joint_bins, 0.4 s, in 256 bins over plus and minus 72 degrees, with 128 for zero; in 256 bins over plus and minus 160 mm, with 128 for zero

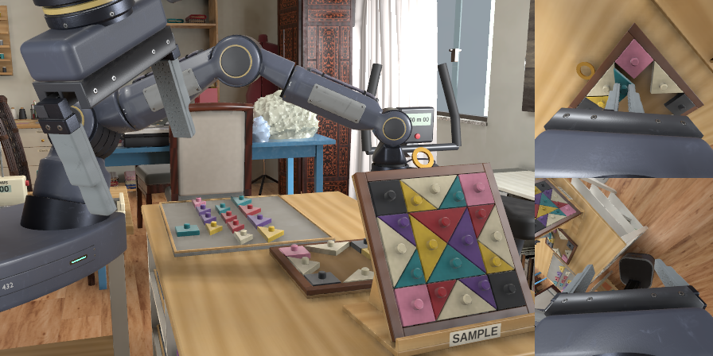R joints 6 43 9 42 -3 95 -3, 603 -236 1125, 0 39 -92, 4 -92 -39, 110. L joints 14 61 -24 46 2 66 -34, 608 447 866, 0 1 -100, -15 -99 -1, 14. Torso joints 531. Base. Camera 919 -591 1197, -48 86 -19, 87 49 -1

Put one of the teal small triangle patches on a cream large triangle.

128 128 128 128 128 128 128 255 129 132 129 128 128 124 127 26 128 128 128 128
